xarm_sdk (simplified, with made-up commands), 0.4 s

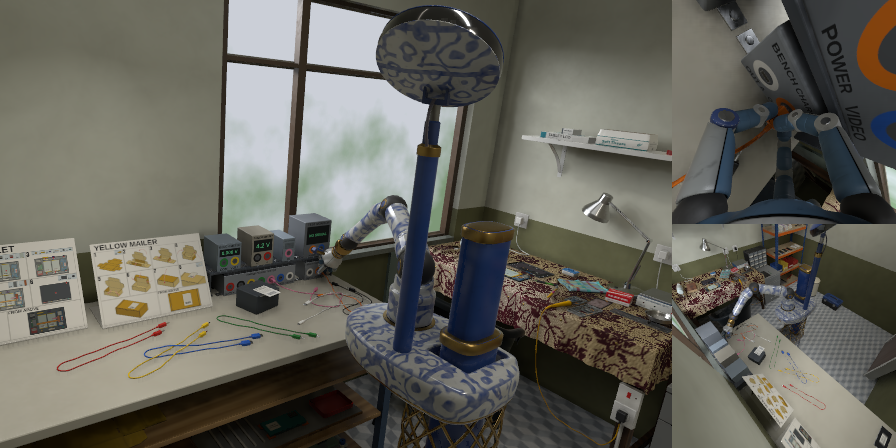R 764 -193 45, 68 1 -73, 37 -87 33, 8, tips 0 -17 145, -4 -2 133, -13 8 145. Base. Camera -873 1087 818, 75 -61 -26, -61 -78 9
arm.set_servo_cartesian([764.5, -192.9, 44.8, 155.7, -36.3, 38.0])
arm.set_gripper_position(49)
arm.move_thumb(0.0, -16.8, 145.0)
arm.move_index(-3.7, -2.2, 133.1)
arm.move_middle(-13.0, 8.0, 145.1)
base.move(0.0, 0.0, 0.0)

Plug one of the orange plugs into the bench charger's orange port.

arm.set_servo_cartesian([746.0, -192.2, 53.1, 155.8, -36.3, 38.0])
arm.set_gripper_position(58)
arm.move_thumb(0.0, -20.4, 145.1)
arm.move_index(-0.4, -0.5, 134.2)
arm.move_middle(-16.4, 8.4, 145.3)
base.move(-0.2, 0.0, 0.0)
